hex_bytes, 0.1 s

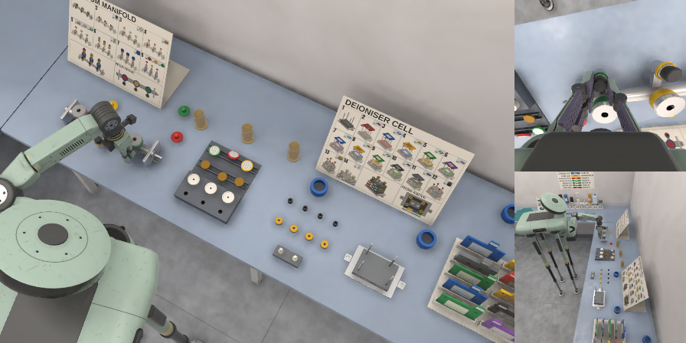R -468 1688 801, 0 100 0, -79 0 62, 21. Base. Camera 1771, -2 92 40, 100 2 0

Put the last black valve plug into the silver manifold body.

800800822800800800E54800800800
